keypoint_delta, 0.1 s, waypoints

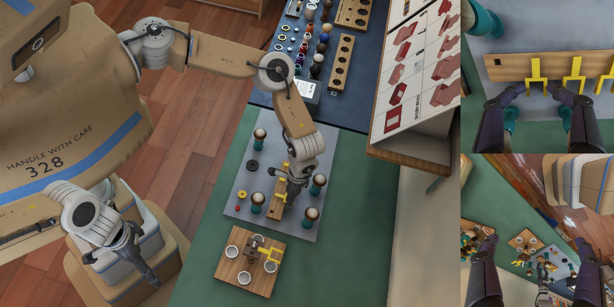R -175 878 294, 20 98 10, -46 0 89, 126, tips 0 -74 146, 0 74 147. L 219 1118 556, 1 100 0, 31 -1 95, 30, tips 0 22 145, 0 -24 146. Base. Camera 1151, 2 84 54, 100 -2 0

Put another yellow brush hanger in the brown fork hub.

R500500501501500499499501498t500500500i500500500 L501480500494500486502500514t500479491i500531488 B501500500
